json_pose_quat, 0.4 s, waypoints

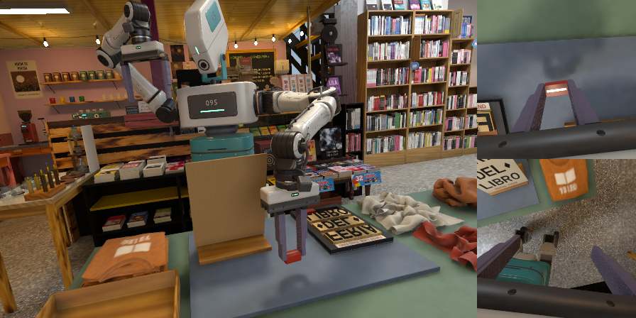R 338 -157 483, 0 0 -100, 0 -100 0, 128. L 579 295 75, 1 0 -100, 48 -88 0, 39. Base. Camera 1127 298 423, -96 -20 -20, -19 98 -8
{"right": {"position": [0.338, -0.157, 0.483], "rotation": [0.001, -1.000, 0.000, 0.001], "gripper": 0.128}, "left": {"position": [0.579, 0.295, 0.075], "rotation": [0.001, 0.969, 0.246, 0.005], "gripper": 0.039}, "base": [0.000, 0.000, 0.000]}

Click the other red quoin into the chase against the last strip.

{"left": {"position": [0.498, 0.331, 0.087], "rotation": [0.002, 0.975, 0.222, 0.000], "gripper": 0.029}}
